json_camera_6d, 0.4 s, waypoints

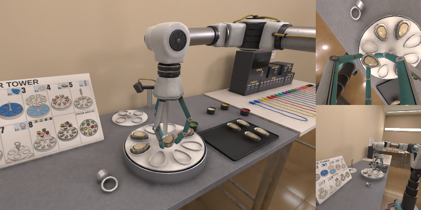R 28 109 531, -1 92 38, 49 -33 81, 44, tips 0 -27 199, 25 15 199, -25 15 199. Base. Camera 1253, 1 -92 -38
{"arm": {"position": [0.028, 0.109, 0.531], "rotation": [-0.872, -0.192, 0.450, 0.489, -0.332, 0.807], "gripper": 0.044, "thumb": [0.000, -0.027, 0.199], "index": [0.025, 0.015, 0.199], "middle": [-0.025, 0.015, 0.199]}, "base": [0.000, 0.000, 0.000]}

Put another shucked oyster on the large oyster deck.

{"arm": {"position": [-0.003, 0.133, 0.538], "rotation": [-0.950, -0.131, 0.282, 0.311, -0.361, 0.879], "gripper": 0.029, "thumb": [0.000, -0.023, 0.198], "index": [0.018, 0.011, 0.198], "middle": [-0.018, 0.011, 0.197]}, "base": [0.000, 0.000, 0.000]}
